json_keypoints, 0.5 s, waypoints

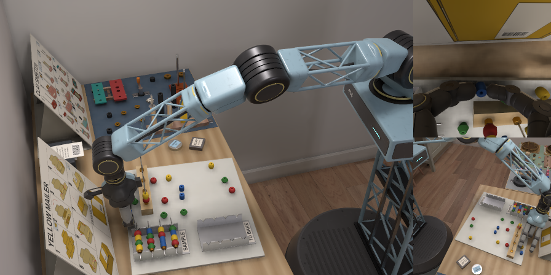R 901 104 17, -13 -14 -98, 7 -99 13, 14, tips 0 -21 158, 30 124 157, 0 16 160, -30 124 157. Camera 841 1237 1228, -12 -76 -63, -99 16 0
{"arm": {"points": [916.5, 119.9, 135.2, 900.1, 120.3, 15.2, 902.5, 86.7, 19.5], "thumb": [0.0, -20.9, 157.9], "index": [30.3, 124.2, 157.3], "middle": [0.0, 16.4, 160.3], "ring": [-30.3, 124.3, 157.3]}}

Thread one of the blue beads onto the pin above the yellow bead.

{"arm": {"points": [913.4, 120.1, 163.6, 899.0, 112.8, 44.3, 901.9, 93.2, 46.8], "thumb": [0.0, -17.8, 156.2], "index": [30.3, 109.0, 168.6], "middle": [0.0, 10.9, 157.5], "ring": [-30.3, 109.9, 168.8]}}
